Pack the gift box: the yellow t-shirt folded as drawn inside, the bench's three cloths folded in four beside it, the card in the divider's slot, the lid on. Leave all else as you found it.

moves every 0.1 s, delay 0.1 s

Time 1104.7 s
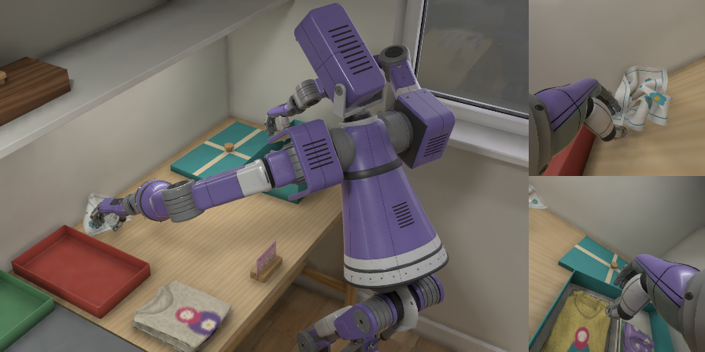C534 R513775727496600503424495564044t515518624i521576625m504577625r488577622e606707722 L379813653467594510590534473032t515476624i521430626m504429626r487429621e451740584

L499503500
L499503499
L499502499
hold
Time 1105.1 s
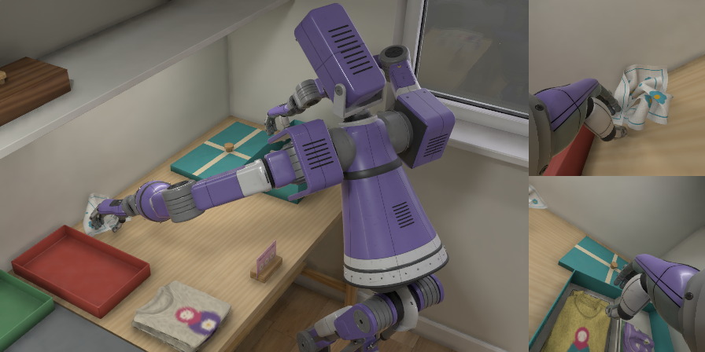C534 R513775727496600503424495564044t515518624i521576625m504577625r488577622e606707722 L378814653467594510590534473032t515476624i521430626m504429626r487429621e451741584

hold
L499500500t500497501i500504500m500503500r500502500
L498501501500500499500t500495501i500506500m500506500r500505500
L498501501500500498500t500495500i500506500
L498500501t500493500i500506500m500506500r500505500
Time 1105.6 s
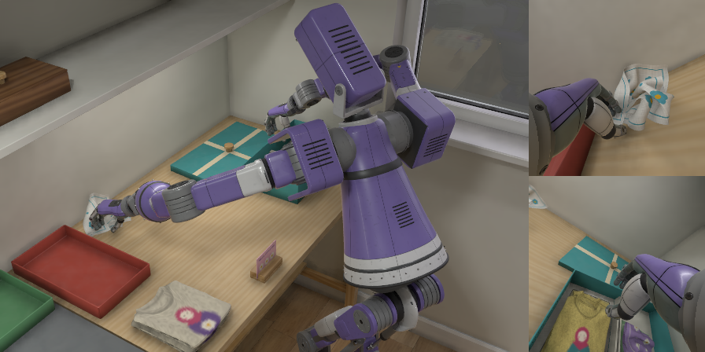C534 R513774727496600503424495564044t515518624i521576625m504577625r488577622e606707722 L378814653468594510590533473025t515473625i521434626m504433626r487432621e451741585

L498500501499500499500t500494500i500506500m500506500r500505500
L497501501499500498500t500495500i500507500m500506500r500505500
L497501501t500494499i500507499m500506499r500505500
L498500501500500499500t500494499i500507499m500506499r500505500
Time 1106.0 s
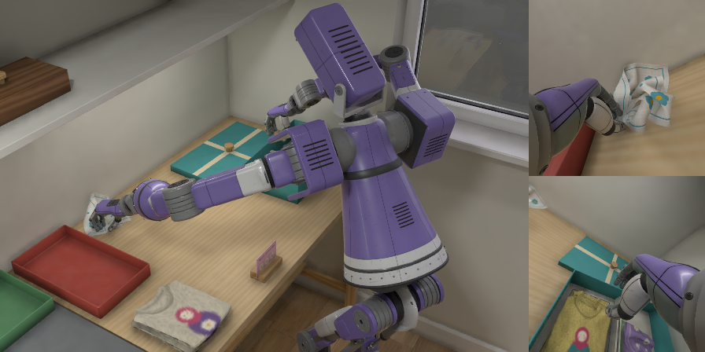C534 R513775727496600503424495564044t515518624i521576625m504577625r488577622e606707722 L377815653471595509591531472011t515467625i521442626m504440626r487438621e451741586

L498500501500500499500t500495500i500506500m500505500r500505500
L497500501500500498500t500496500m500504500r500505500
L497500501499500498500t500496500i500505499m500505500r500505500
L498501500t500495500i500505498m500505500r500505500
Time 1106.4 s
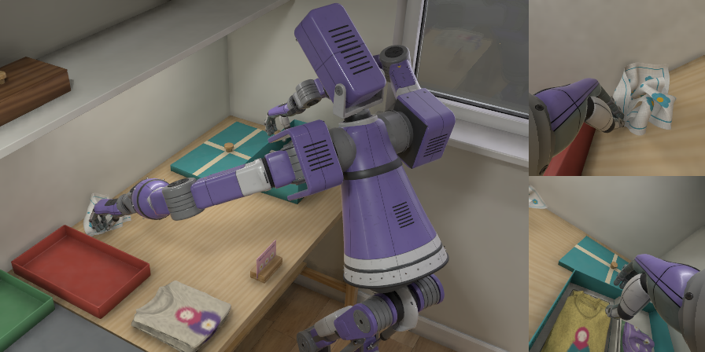C534 R513774727496600503424495564044t515518624i521576625m504577625r488577622e606707722 L376815653472596509592529472000t515461625i521448626m504446625r487444622e451741587

Lt500495500m500505500r500505500
L500500500t500494500m500504500r500505500
Lt500493499i500503499m500501499r500505500
Lt501485494i499507497m500504497
